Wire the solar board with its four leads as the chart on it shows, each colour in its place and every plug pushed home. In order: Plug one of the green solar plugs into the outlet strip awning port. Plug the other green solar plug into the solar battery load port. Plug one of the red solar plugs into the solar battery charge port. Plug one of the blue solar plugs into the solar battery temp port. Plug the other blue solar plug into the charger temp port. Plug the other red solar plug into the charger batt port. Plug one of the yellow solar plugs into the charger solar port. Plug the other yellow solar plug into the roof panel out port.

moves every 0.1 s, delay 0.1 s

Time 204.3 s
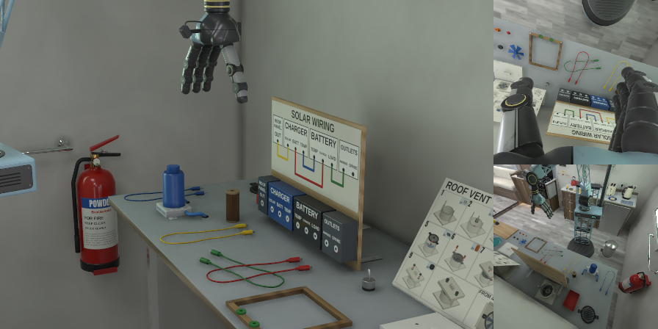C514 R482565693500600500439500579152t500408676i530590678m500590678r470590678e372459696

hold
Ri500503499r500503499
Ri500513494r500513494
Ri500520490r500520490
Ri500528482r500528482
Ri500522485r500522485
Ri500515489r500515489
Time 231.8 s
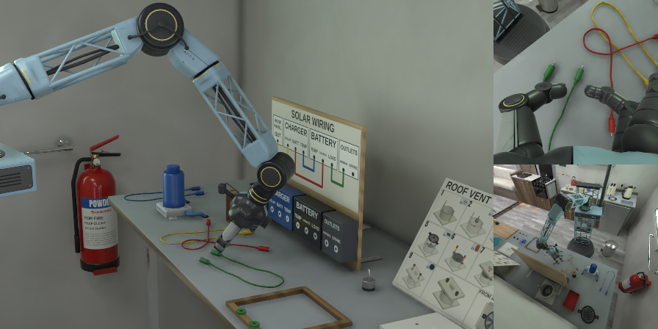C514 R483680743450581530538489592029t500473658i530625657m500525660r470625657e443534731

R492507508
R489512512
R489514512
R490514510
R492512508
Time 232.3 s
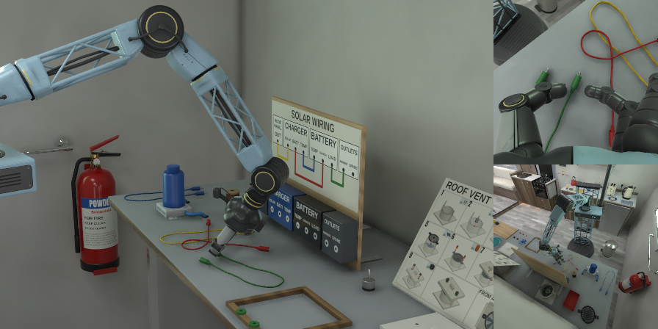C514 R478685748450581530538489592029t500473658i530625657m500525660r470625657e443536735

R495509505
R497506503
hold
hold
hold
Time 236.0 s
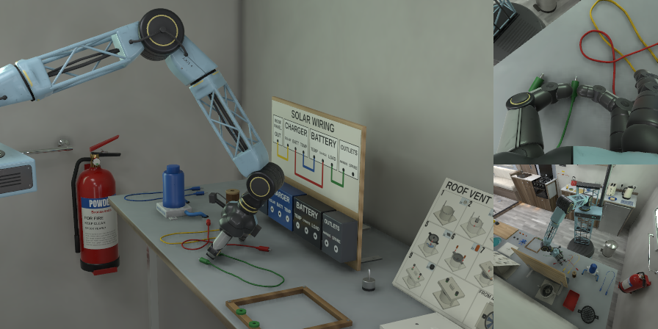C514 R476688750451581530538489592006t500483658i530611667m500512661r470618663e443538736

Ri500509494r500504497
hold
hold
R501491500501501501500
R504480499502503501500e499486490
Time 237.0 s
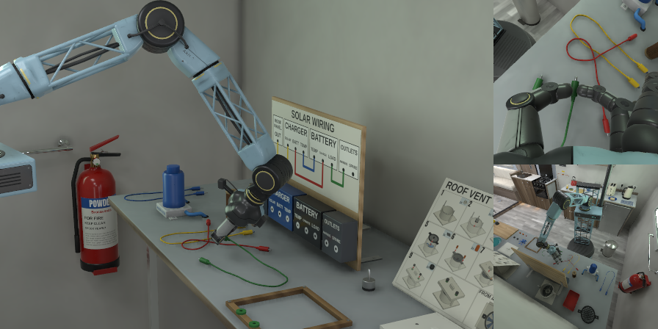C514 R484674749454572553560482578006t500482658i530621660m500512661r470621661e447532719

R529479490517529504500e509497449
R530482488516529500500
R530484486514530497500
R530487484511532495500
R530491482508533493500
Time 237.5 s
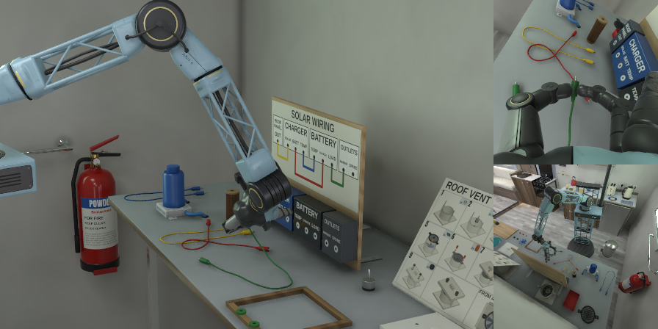C514 R501663744488553584589468532006t500483658i530621660m500512661r470621661e449528697

R529494482504533492500
R528497482501532492500e493484479
R524499484498530493500e492483483
R520501486495528494500e492484493
R516503489494526496500e493486507
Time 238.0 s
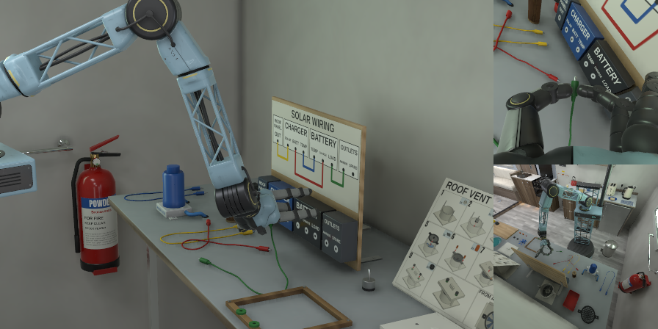C514 R516661736540547578588456481006t500482658i530621660m500512661r470621661e445520687

R514504493493524497500
R513506494492524498500
R512506494492523498500
R511506495491523499500
R510507495491523500500
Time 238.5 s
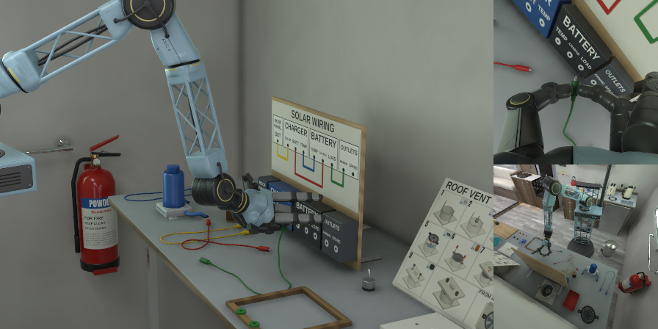C514 R524663731569553550573449454006t500482658i530621660m500512661r470621661e442516700

R510508497491523501500
R509509497491523502500
R509509498491523503500
R509508498491522503500e483509567
R510508499491521503500
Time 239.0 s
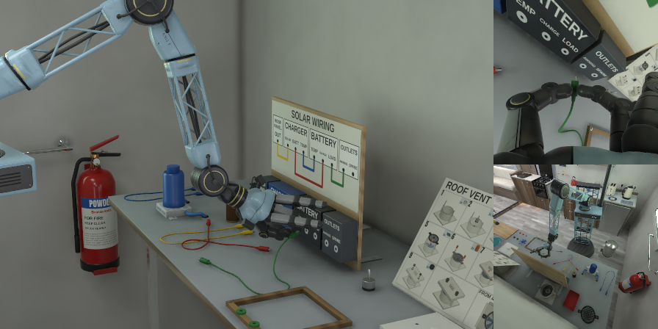C514 R530667728579560513553443437006t500482658i530621660m500512661r470621661e437517726

R510509500492520503500
R511509501493519503500
R511509501494516503500
R510508503495512502500
R509506504496507501500
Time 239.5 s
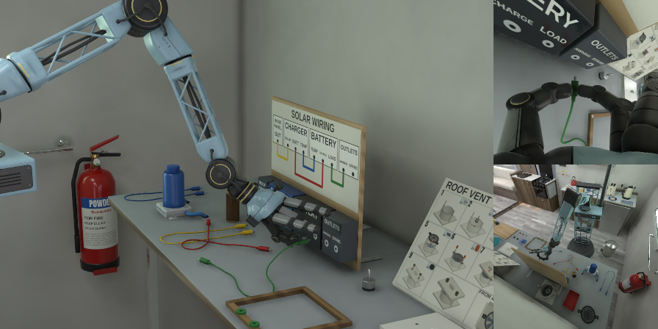C514 R536672727575563483536439430006t500482658i530621660m500512661r470621661e429527752

R507505504498504501500
R504504503
R502502501
hold
hold
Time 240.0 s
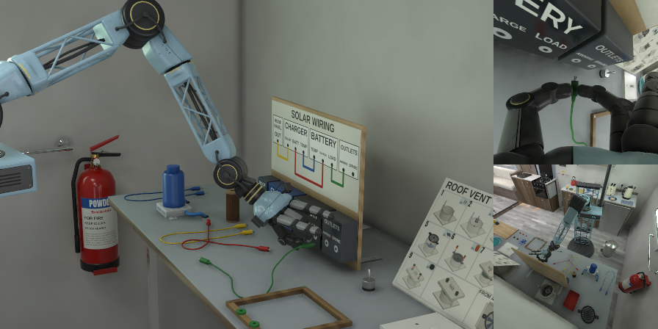C514 R538674728574564478533438429006t500482658i530621660m500512661r470621661e427532758

hold
R502500500499499501500
R505500501499498502500
R510501502499498503500
R512501503499498503500
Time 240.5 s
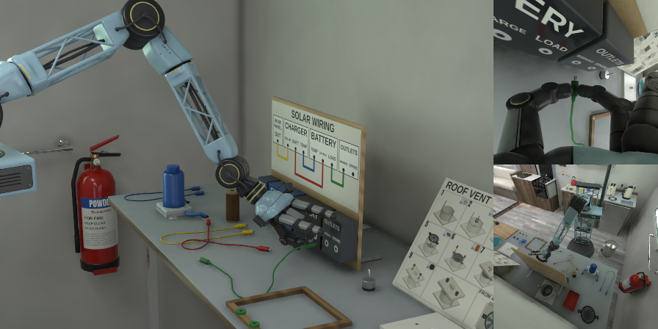C514 R541674728573565478536437431006t500482658i530621660m500512661r470621661e428533758

R512500504
R510499504
R508499503
R507500503
R506500503
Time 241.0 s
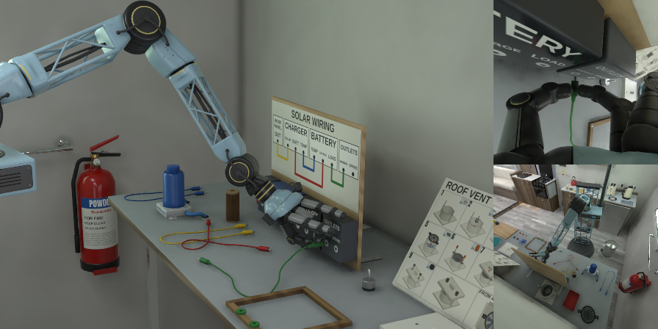C514 R546674730572566479538438432006t500482658i530621660m500512661r470621661e428535759

R506500503
R506499503
R507499503
hold
R505500502
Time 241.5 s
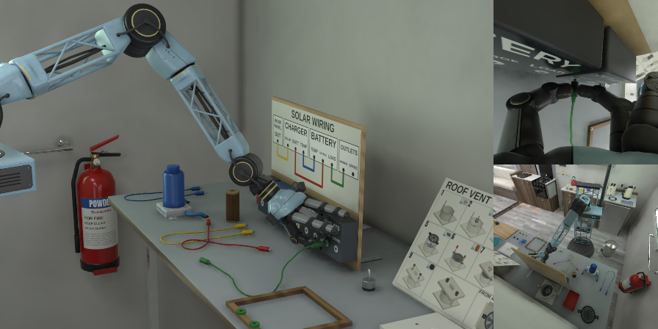C514 R548674731572566479538438432006t500482658i530621660m500512660r470621661e428537761

hold
hold
hold
R501499501
hold
Rt500508495i500504497m500488493r500502498
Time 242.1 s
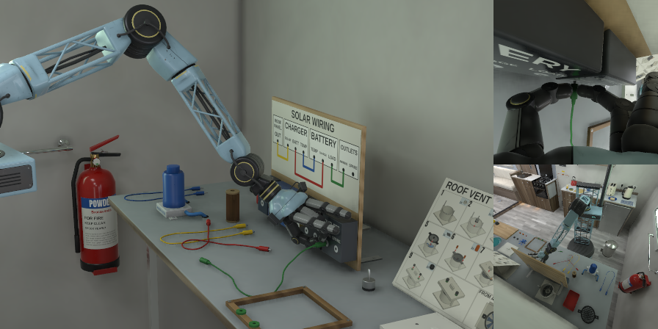C514 R548674731572566479538438432006t500482658i530621660m500512660r470621661e428538761

R500499501t500503499i500501499m500496498r500501499
Rt500499500i500499501m500501500r500501500
R500500500r500501499
R499500499t500498500r500501499
R497501497500499499500t500498500i500501499m500503500
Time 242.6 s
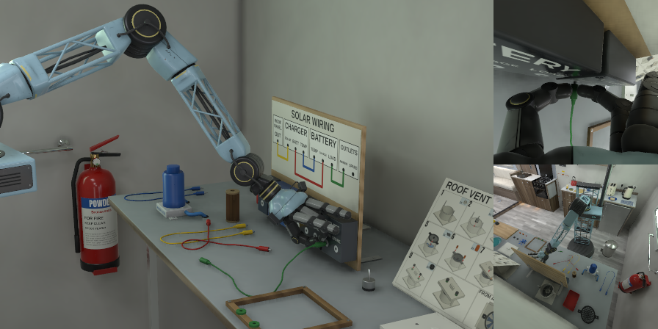C514 R548674731572566479538437432007t500482658i530621661m500512661r470621661e428538761

R494501496501498497500t500495500i500502498m500507500r500502498
R490503491503496492500t500494500i500503497m500508500r500503498e515488471
R487505489504493488500t500496500i500505496r500503497
R486507490505491486500
R489506493506491486500t500500499
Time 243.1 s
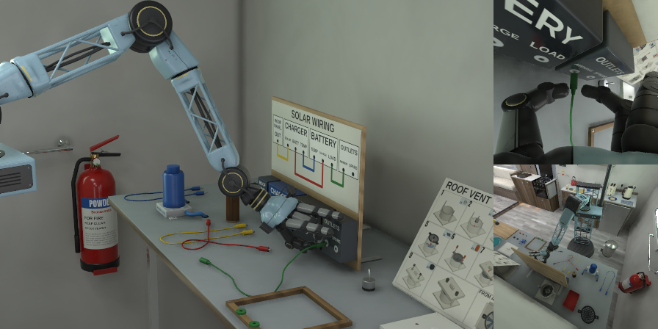C514 R543676727582556488534435432020t500476658i530623659m500520661r470623658e435534748

R493505496505494491500r500501499
R498502498503497496500
R500500500
hold
hold
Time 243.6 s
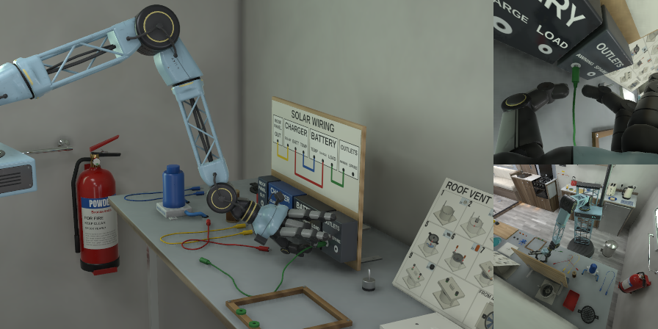C514 R542677727587549495532436431021t500477657i530625657m500521661r470624657e439536742

hold
R500500500t500504500m500496499
Rt500505500m500494499
R501500500
Rt500504500m500495500
Rt500503500m500495500
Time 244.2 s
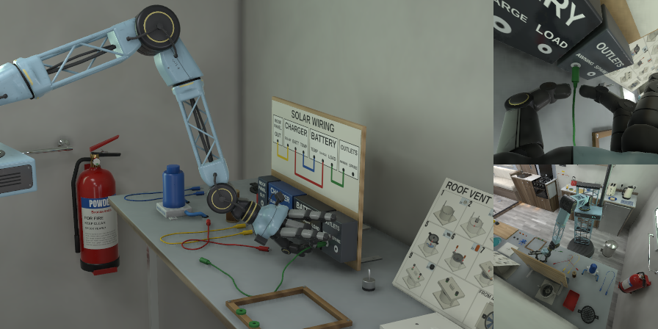C514 R542677727587549495532436431011t500481658i530625657m500515660r470624657e439536742

R501499501t500503500
R502499501t500504500m500495500
R504499502t500504500m500495500
R505500502t500504500
R506499503t500501499m500497498
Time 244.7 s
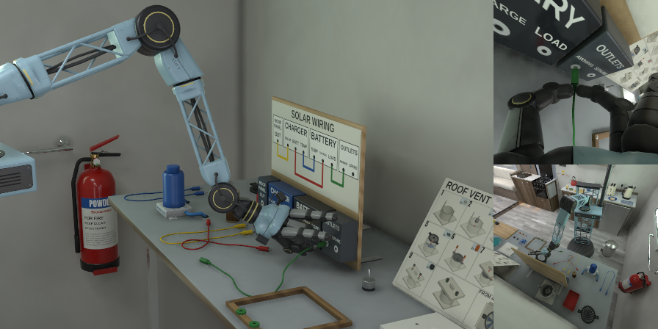C514 R543677727587549495533436431002t500485658i530625657m500510660r470624657e439536742

R508499504t500505497i500496503m500490494r500496504
R509498505t500509495i500493506m500484490r500493506
R510498505t500511494i500493506m500481489
R511498506i500492506r500492506
Ri500492506r500492506
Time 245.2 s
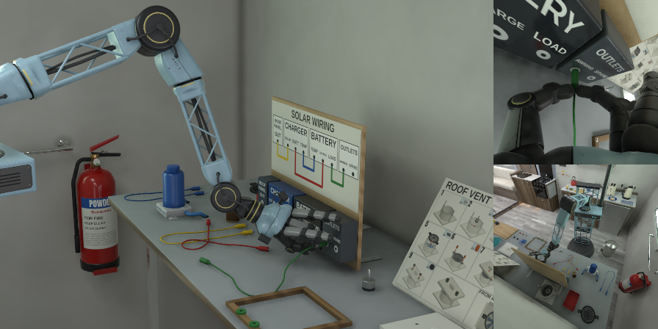C514 R544677728587550495533436431001t500485656i530617663m500510659r470617663e439536742

Rt500511495i500492506r500492506
Ri500492505r500492505
Ri500492505r500492505
Ri500493504m500482489r500493504
R506499502t500506497i500502499m500489493r500501499
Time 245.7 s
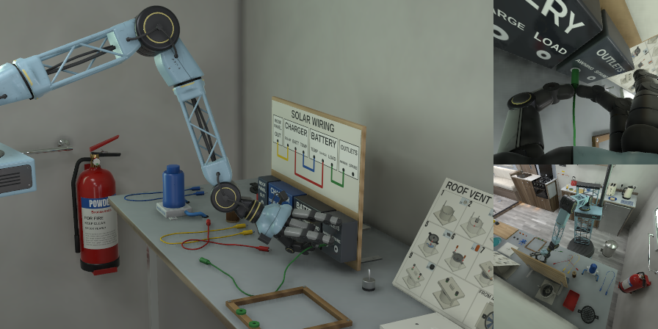C514 R544677728587549495533436431001t500485656i530606671m500510659r470605671e439536742

R503499501t500497500i500513492m500502498r500513492
R501500500t500491501i500516489m500511500r500518488
R500500500t500489502i500514489m500514501r500515488
Rt500489502i500509492
Rt500494501m500506501r500505496
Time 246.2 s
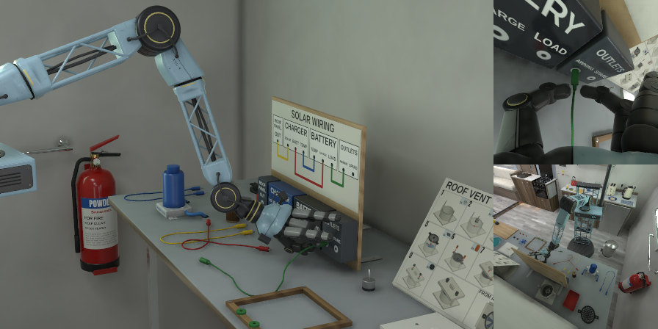C514 R544677728587549495532436431022t500477658i530620661m500522660r470622659e439536742

Rt500498500i500503497m500501500
Ri500503497
Ri500503497
Ri500506495
R499498500
R494493503
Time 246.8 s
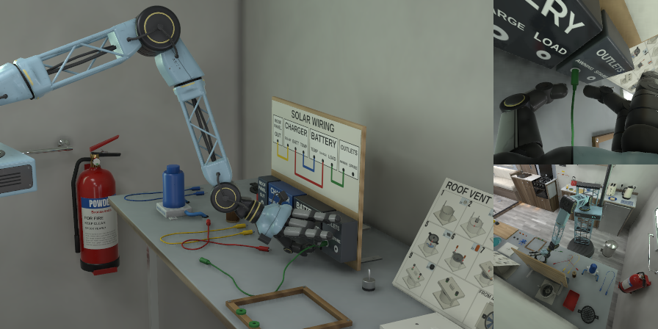C514 R544676728587549495532436431025t500474657i530620661m500523660r470625657e439536742

R486487506t500501500
R475482506500497500500
R467480503501494501500
R468484499503488504500
R472489496504483506500
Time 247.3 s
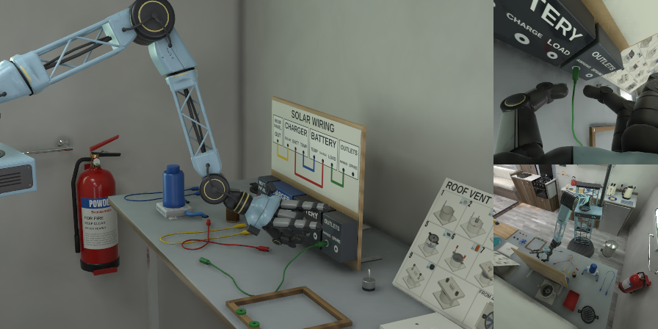C514 R533669730587550501537437432024t500475657i530624657m500523660r470625657e435524739

R475492494504480506500
R476493496504479507500
R477493497504478507500
R478495496504478508500e504483448
R478497495503478508500
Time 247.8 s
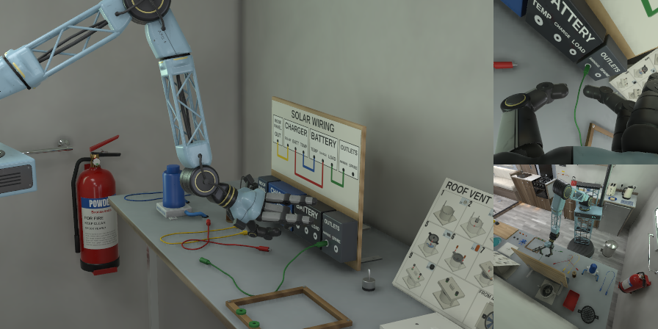C514 R520665729575558531565445447024t500475657i530625657m500523660r470625657e438513715

R478497497503478508500
R478498497502478508500
R479499496501478509500e500494465
R480500496500478508500e500498484
R479501497499478508500e501503506
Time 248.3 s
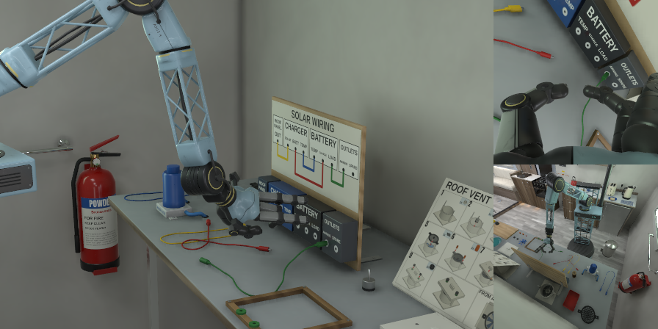C514 R509664728550566556586456474024t500475657i530625657m500523660r470625657e438509698

R476503498498476509500e503508523
R474504498497473510500e504510524
R472506498496471510500e505512517
R472507497495471510500
R471510497493470510500
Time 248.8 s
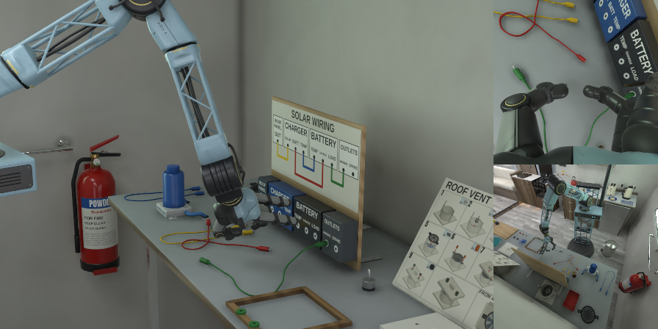C514 R495666727512573567594469517024t500475657i530625657m500523660r470625657e439513707

R471511499492470509500
R472515500492471507500
R474517501493475506500
R479519502494481505500
R484519504495487503500
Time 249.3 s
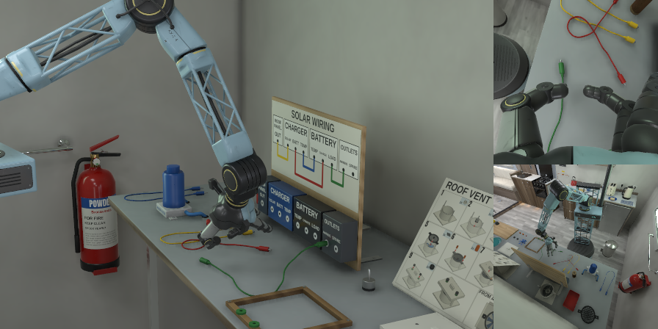C514 R480673726473580553578485561024t500475657i530625657m500523660r470625657e442521719

R490516504497492501500
R494513502
R498508502
R499505501
R500502501
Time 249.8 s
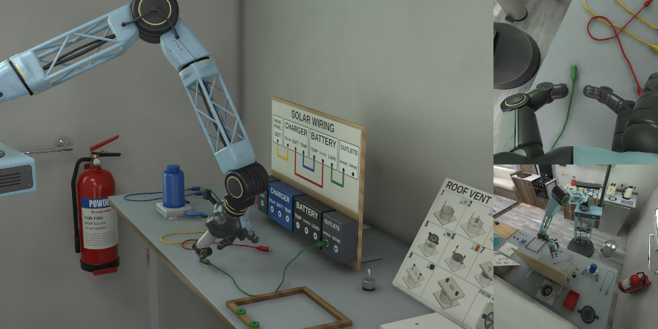C514 R476679728467581548572488569024t500475657i530625657m500523660r470625657e443525722

hold
R500500500
hold
R499501501
R497503504
R494506507
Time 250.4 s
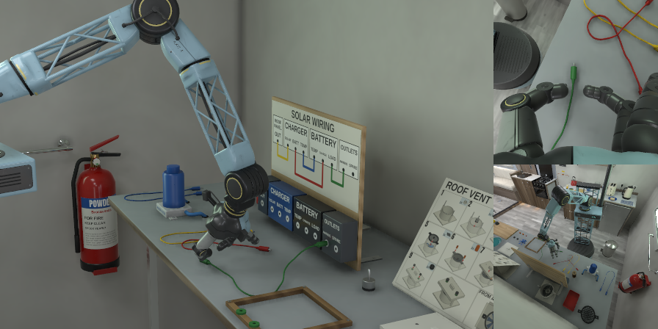C514 R475680728467582548572488569024t500475657i530625657m500523660r470625657e443526723

R492509509
R492512510500501500500
R492513509e503507501
R493512508e502505501
R495509505500500500500e502505501
